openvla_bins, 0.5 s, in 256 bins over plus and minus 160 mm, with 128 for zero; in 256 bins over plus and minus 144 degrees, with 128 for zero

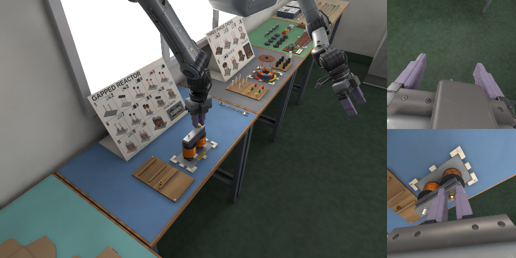R 20 -24 1025, 1 75 66, 85 -36 40, 19. L 637 -89 986, 52 84 11, -68 49 -54, 94. Base. Camera 799, -1 -75 -66

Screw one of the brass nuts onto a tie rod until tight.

128 130 124 128 90 95 53 128 128 128 128 128 128 255 128 128 128
